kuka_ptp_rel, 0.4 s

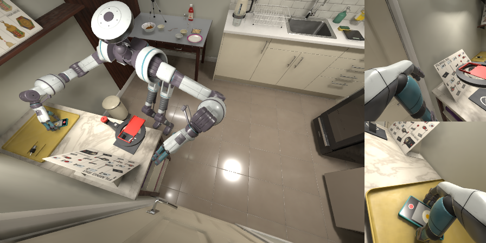R joints 71 53 -32 92 82 -74 -31, 768 -353 904, 1 -1 -100, 61 79 0, 76, tips 21 10 153, 34 107 154, 9 106 154. L joints -6 65 72 110 103 -76 0, 497 623 1190, 26 -34 -90, -95 7 -30, 119, tips 22 14 152, 30 -129 153, 6 -130 155. Torso joints 421. Base. Camera 609 817 1826, -40 -30 -87, -56 83 -3

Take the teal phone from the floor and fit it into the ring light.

R: GRIP(53.0)
R: SET_thumb({thumb_x 1.6, thumb_y 27.4, thumb_z -3.0})
R: SET_index({index_x -0.9, index_y -8.5, index_z -0.6})
R: SET_middle({middle_x 0.0, middle_y -8.6, middle_z -1.9})
L: GRIP(118.5)
